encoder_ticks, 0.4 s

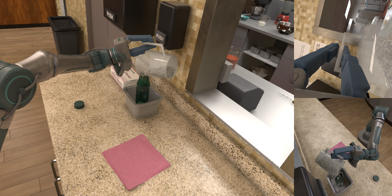R joints -39 31 78 -121 68 36, 733 308 379, 89 -30 33, 34 -2 -94, 13. Torso joints 19. Camera 304 -372 668, 44 69 -57, 87 -48 9
1610,2402,2932,668,2820,2462,13,19

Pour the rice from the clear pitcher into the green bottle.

1605,2461,2759,838,2756,2170,0,19
